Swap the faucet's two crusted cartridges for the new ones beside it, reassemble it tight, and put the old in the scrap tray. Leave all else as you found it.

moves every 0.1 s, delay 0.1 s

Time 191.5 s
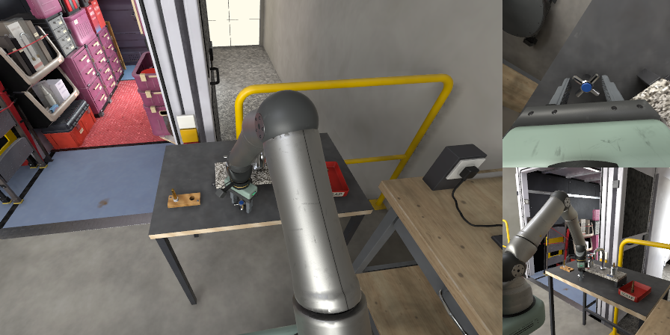C544 R494679385500600500421500561044e516551331 E492544

R500500500500500500490
R500498500500500500490
R500486500500500500490
R500472500
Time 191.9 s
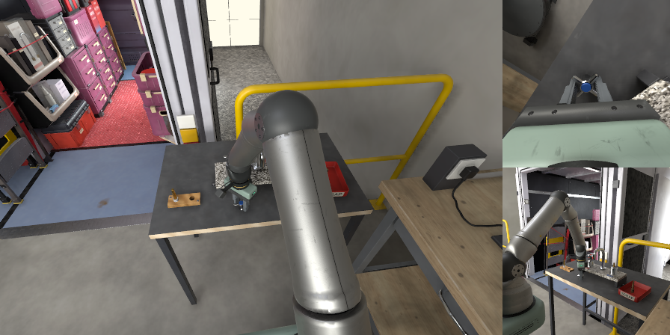C544 R494679385500600500421500561034e516551331 E492544

R501457501e512478482
R501446501
R502440502
R503440503
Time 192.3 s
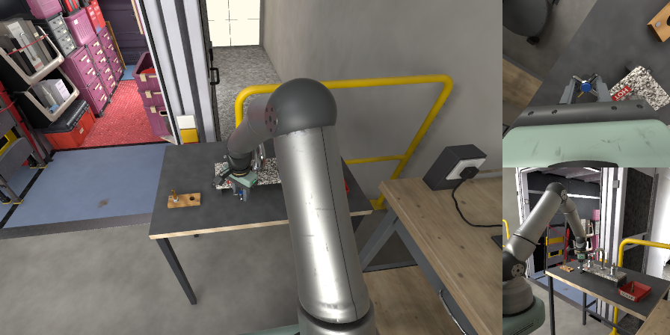C544 R494661385500600501421500561034e520542323 E492544

R505440505
R507440506
R510441509
R515445514
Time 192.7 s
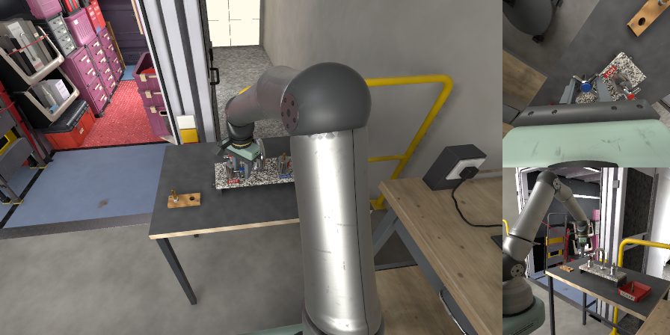C544 R496634387500600500421500561034e524534312 E492544

R521458520
R527472526
R536484534
R541491539
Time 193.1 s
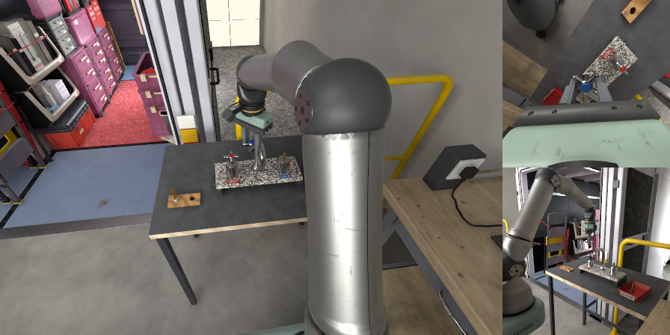C544 R505615395500600500421500561034e528533311 E492544

R543501541
R543511540
R538526535
R531539529
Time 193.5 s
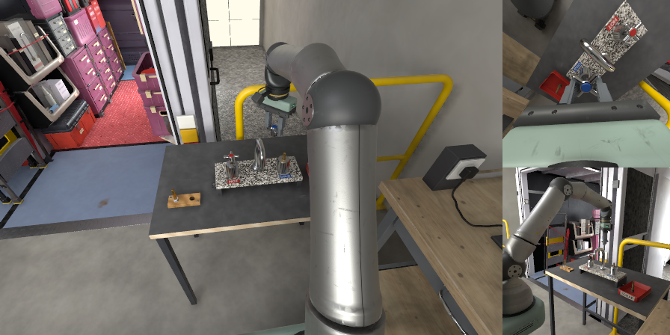C544 R524615413500600500421500561034e533542324 E492544

R521548520
R512550512
R505541505
R502528502
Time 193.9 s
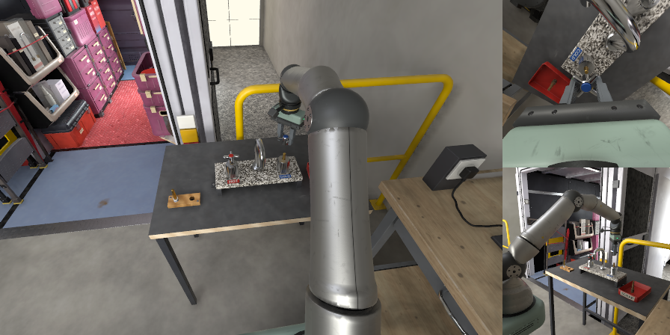C544 R534635422500600500421500561034e537553335 E492544

R500513500
R500504499
hold
hold
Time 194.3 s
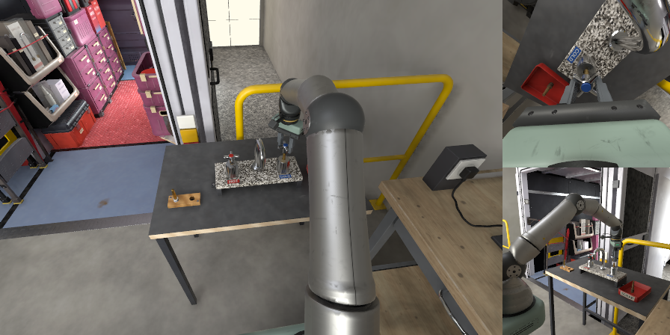C544 R535642423500600500421500561034e537555337 E492544

R499509501e504504503
R499518501
R501518500
R500513499
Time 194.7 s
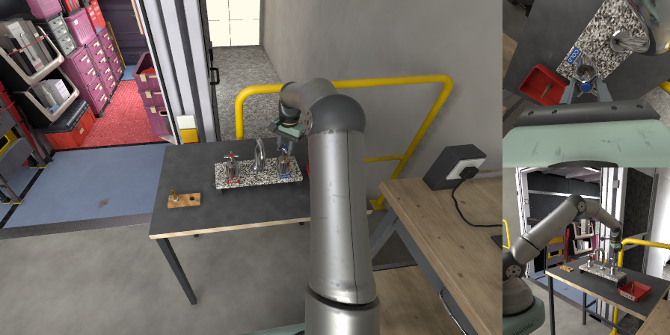C544 R535646423500600500421500561034e538557338 E492544

R500507500
hold
hold
R500502500500500500516
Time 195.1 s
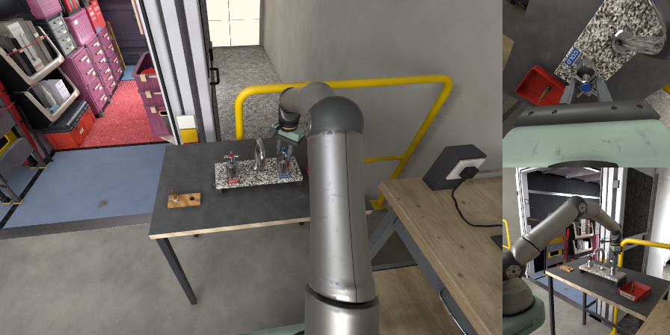C544 R535649423500600500421500561034e538558339 E492544

hold
hold
hold
R499492500
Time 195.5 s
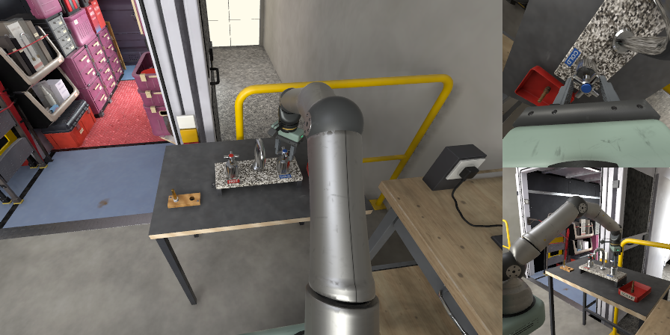C544 R535650423500600500421500561050e538558339 E492544

R500480500
R498467500500500500512
R496455499
R486449498
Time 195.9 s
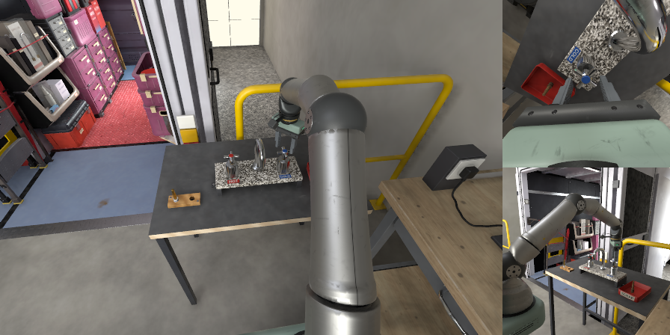C544 R534639423500600500421500561062e538555337 E492544

R473452496
R460462495
R451472494
R445481493
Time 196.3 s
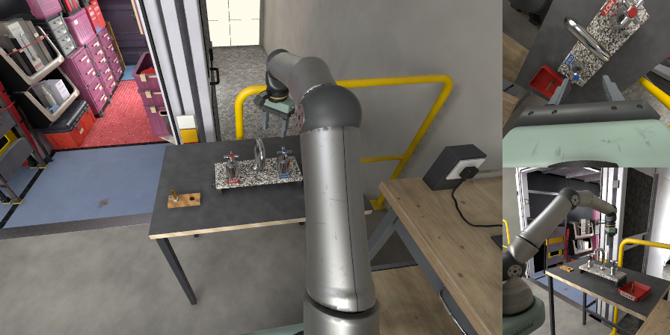C544 R520620421500600500421500561062e533550332 E492544

R443489493
R445501493
R449516493
R458532494
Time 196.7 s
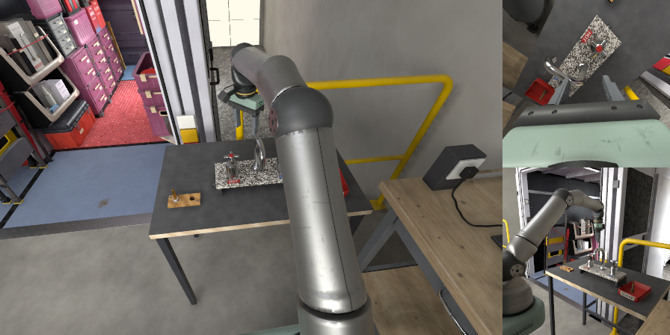C544 R499616418500600500421500561062e522550331 E492544

R472547496
R484553498
R493551500
R497542500
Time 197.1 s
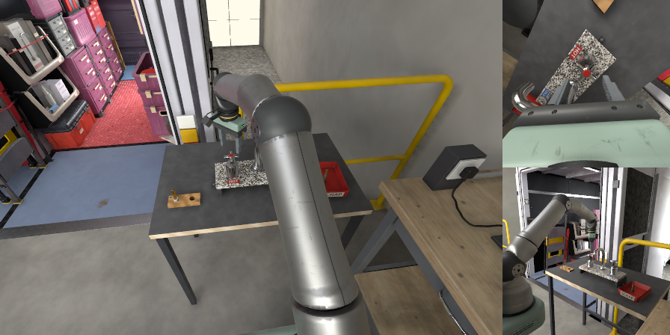C544 R484638417500600500421500561062e515555334 E492544

R499530500
R500517499
hold
R501501500
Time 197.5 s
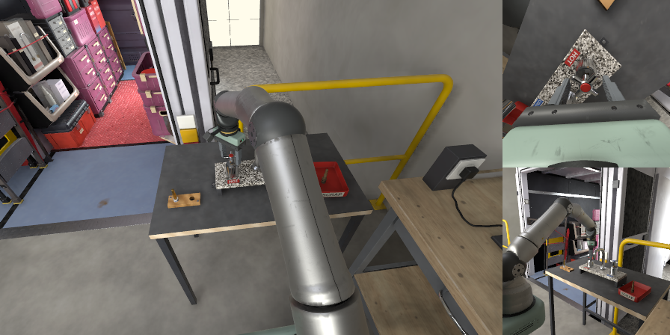C544 R484649416500600500421500561062e514559337 E492544

hold
hold
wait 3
R499500500500500500460
R499500500500500500460
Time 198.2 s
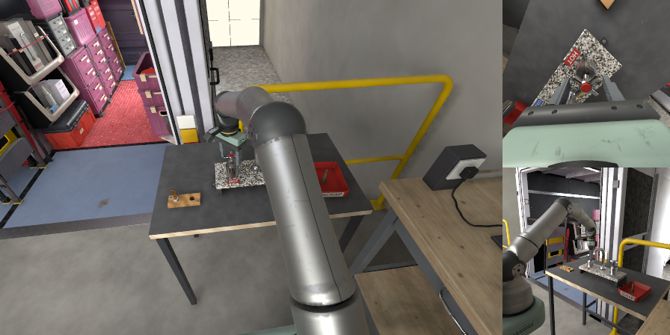C544 R484649417500600500421500561062e514559337 E492544

R500500500500500500460
R500500500500500501490
R500493500500500500490
R500480500500500500490
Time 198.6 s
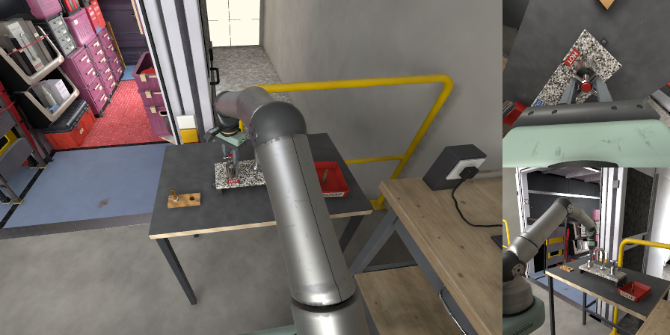C544 R484649416500600500421500561034e514559337 E492544

R502473492e507485490
R508475479
R514486464
R518499451
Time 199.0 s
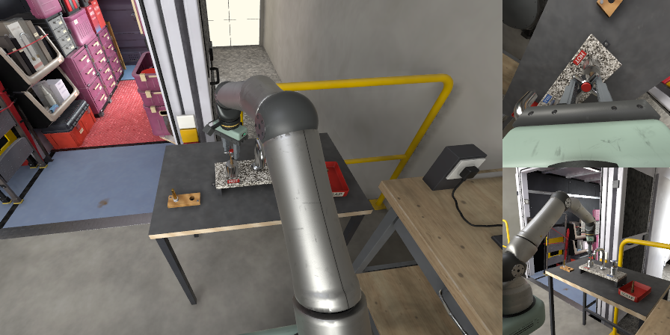C544 R486639410500600501421499561034e516552332 E492544

R519516447
R517534454
R512549466
R508557477
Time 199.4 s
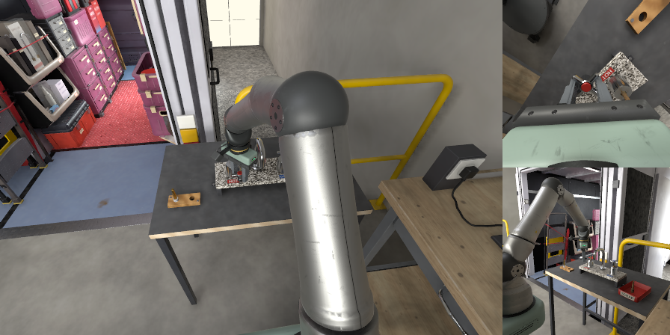C544 R493646391499600501421499561034e521539319 E492544

R505558486
R502553494
R500541498
R500527499
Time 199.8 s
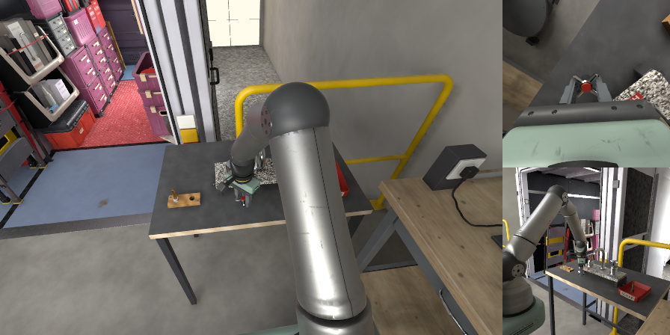C544 R496674384500600500421500561034e518546327 E492544

R501515499
R501506500
R500501500
hold
hold
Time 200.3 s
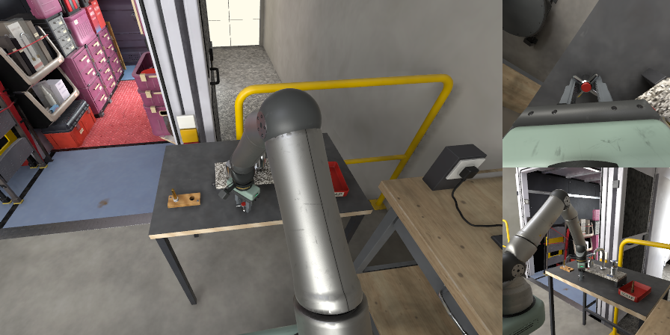C544 R496679384500600500421499561034e517550330 E492544

R500501500500500500516
hold
hold
hold
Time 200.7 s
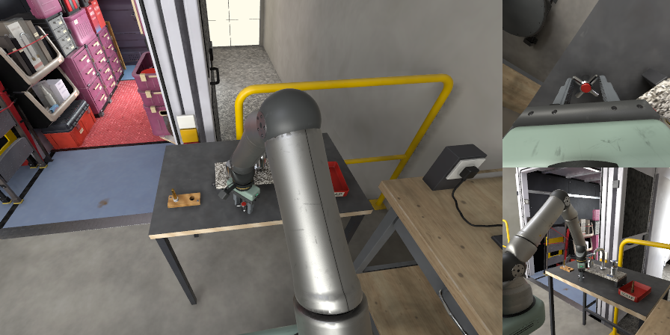C544 R496680384500600500421499561050e517550330 E492544

R500493500
R500481500
R500467501500510500516e505483485
R499454502499527500500e501478477
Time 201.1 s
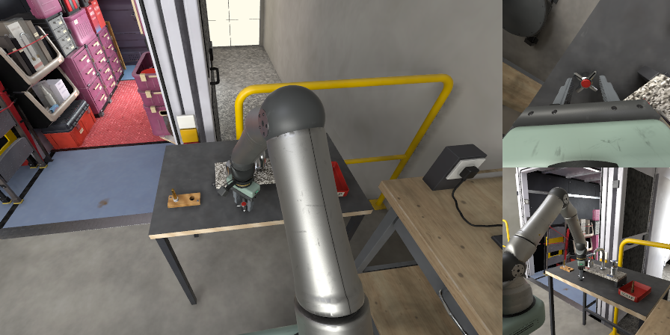C544 R496674384500600500422499563052e518548328 E492544

R498447507499540500500e495479474
R495445513500546500500e492484477
R492450523500547500500
R487459535500548500500
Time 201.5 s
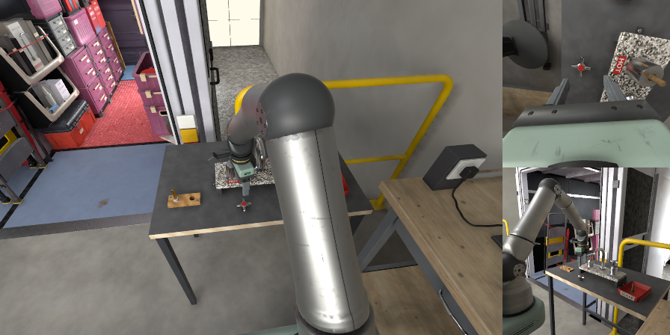C544 R494650388500600500474500596066e516539318 E492544

R483472545500548500500
R482486551500548500500
R483501548500548500500
R487514538500548500500
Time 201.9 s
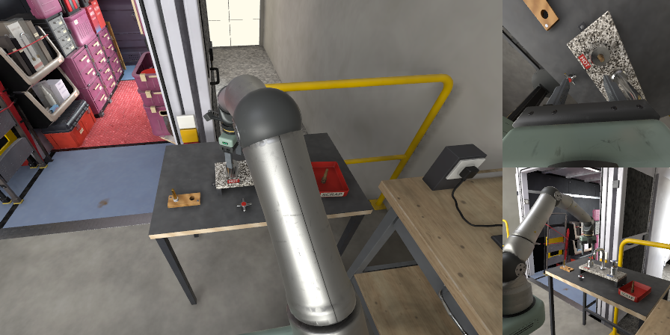C544 R487640408500600500546500589066e508547324 E492544

R492524523500547500500
R497534509500546500500
R499535502501534500500
R500528500501516500500
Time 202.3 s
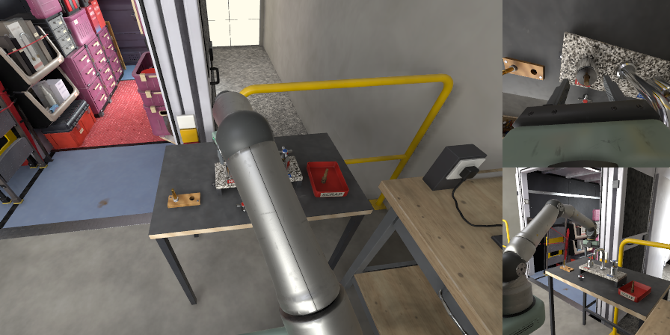C544 R484649416500600499590501544066e500561332 E492544

R500517500
R500507500
hold
hold
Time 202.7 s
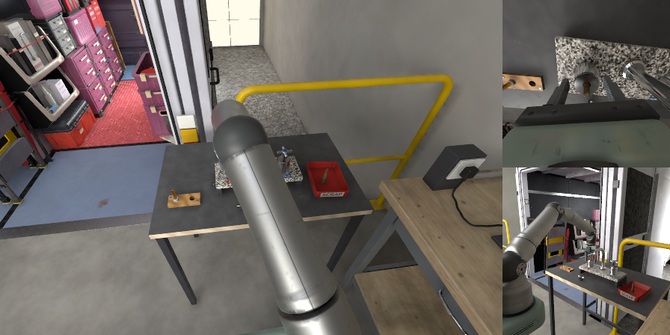C544 R484658416500600500595500531066e498564334 E492544

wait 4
R500500500500500500460
R500500500500500500460
R500500500500500500460
R499500500500500500490
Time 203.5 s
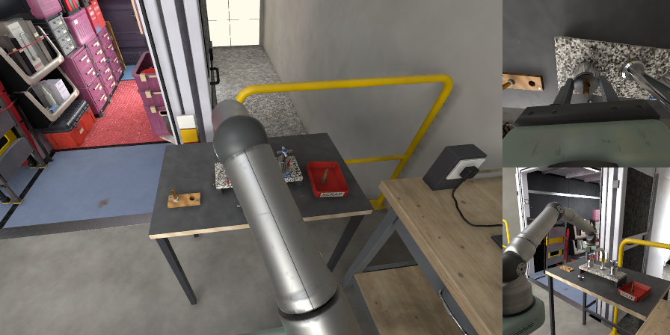C544 R484658416500600500595500531049e498564334 E492544

R500500500500487500490
R500499500500464500490
R500499500500448500500
R500499500500443500500
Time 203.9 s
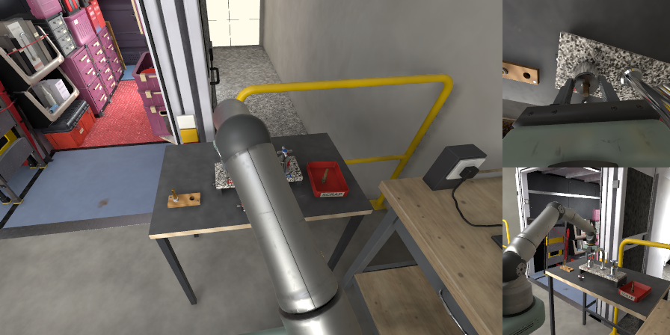C544 R484658416500600500584500554050e500563334 E492544

R499499500500442500500e517497506
R499499500500443500500
R499498500500443500500
R499498500500443500500
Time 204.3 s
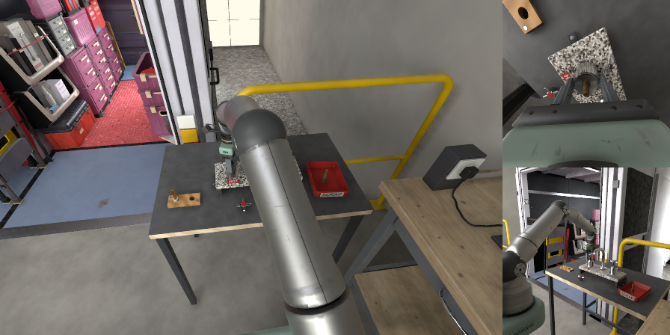C544 R484658416500600500512500599050e506562337 E492544

R499498500500443500500
R499498500500443500500
R499498500500443500500
R499498500500443500500
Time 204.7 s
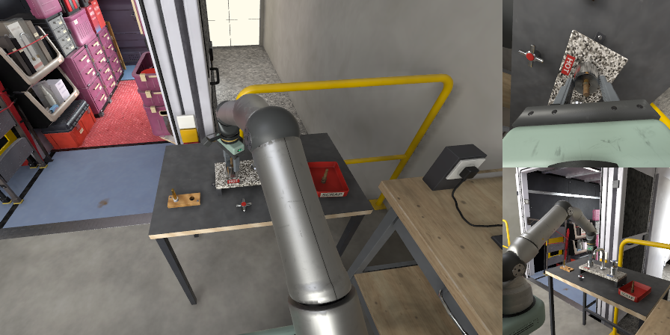C544 R484657416500600500431500572050e512562338 E492544

R499498500500444500500
R499498500500443500500
R499498500500443500500e517503506
R499498500500443500500
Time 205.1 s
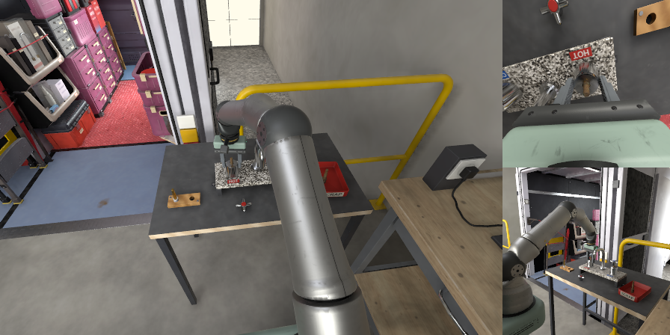C544 R484657416500600500400500492050e518563340 E492544

R499498500500443500500
R499498500500443500500
R499498500500443500500
R499498500500444500500
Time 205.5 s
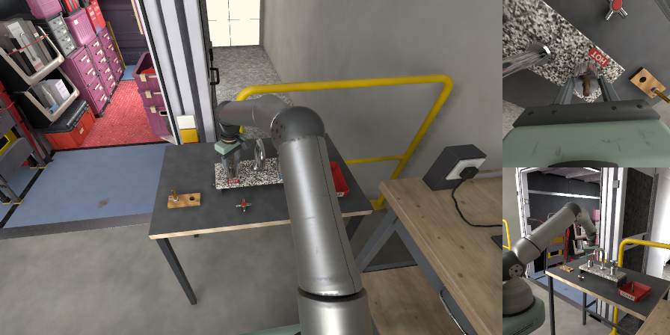C544 R484658416500600500443500418050e525565343 E492544

R499498500500444500500
R499498500500443500500
R499498500500443500500
R499497500500443500500e514509505
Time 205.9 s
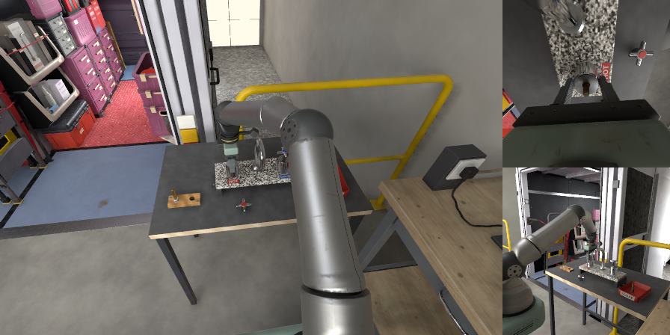C544 R484658416500600500526500403050e530568345 E492544

R499497500500443500500
R499497500500443500500
R499497500500443500500
R499497500500443500500
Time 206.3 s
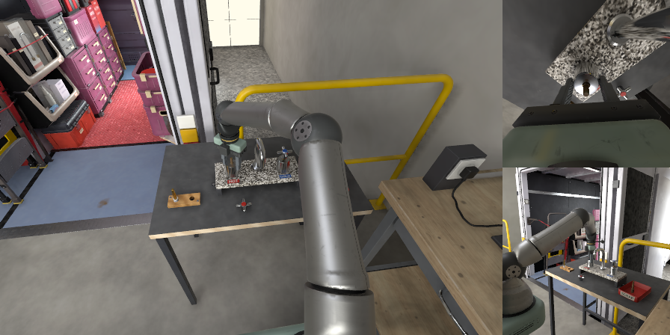C544 R484657416500600500591500458050e536571347 E492544

R499497500500443500500
R499497500500443500500
R499497500500456500500
R499497500500480500500
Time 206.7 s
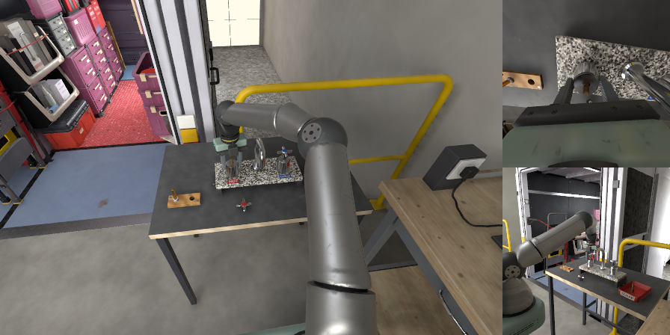C544 R484657416500600500590500544050e540575349 E492544

hold
hold
R499497500500500500510
hold
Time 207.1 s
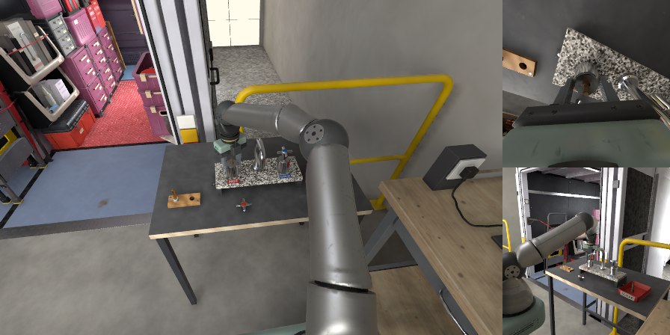C544 R484657416500600500580500559050e540576349 E492544

hold
hold
R500501499500505500500
R500502499500524500500e498500501
